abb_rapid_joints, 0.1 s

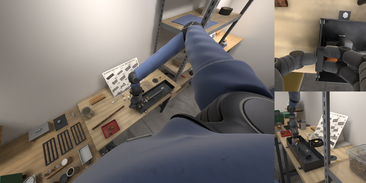R joints 87 38 -126 125 -59 -22 -113, 495 -190 911, -2 1 -100, 24 -97 -1, 8, tips 0 -17 159, 15 14 159, -15 14 160. Torso joints 924. Base. Head -24 55. Camera 124 -36 1729, 52 -23 -82, -41 -91 0
MoveAbsJ [86.9,38.4,-126.2,125.4,-58.7,-22.3,-112.9], vmax, fine, tool0;
g_MoveTo 8.4;
Set_thumb [0.0,-17.0,158.6];
Set_index [15.2,14.1,159.3];
Set_middle [-15.2,13.8,159.8];
Set_torso [924.3];
Set_base [0.0,0.0,0.0];
Set_head [-23.9,54.8];

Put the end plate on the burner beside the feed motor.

MoveAbsJ [87.0,38.4,-126.2,125.5,-58.7,-22.3,-112.9], vmax, fine, tool0;
g_MoveTo 9.6;
Set_thumb [0.0,-18.6,158.7];
Set_index [15.2,15.7,159.3];
Set_middle [-15.2,15.3,159.8];
